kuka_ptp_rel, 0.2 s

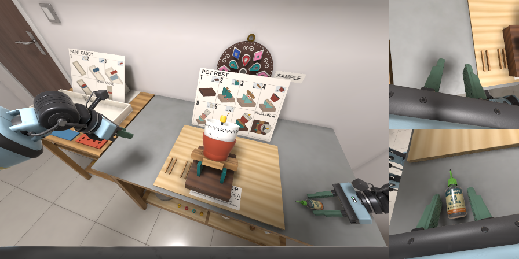R joints 43 85 -62 89 -31 55 -118, 338 -434 777, 12 76 -64, 99 -17 -1, 46. L joints 85 62 -63 116 -109 66 16, 526 249 955, 43 -32 -85, -59 -81 1, 34. Torso joints 434. Base. Head 0 47. Camera 178 0 1345, 68 0 -73, 0 -100 0

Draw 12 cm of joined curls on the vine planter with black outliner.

R: PTP_REL {A1 -0.18, A2 0.12, A3 -0.06, A4 0.22, A5 0.37, A6 -0.49, A7 0.03}
R: GRIP(28.2)
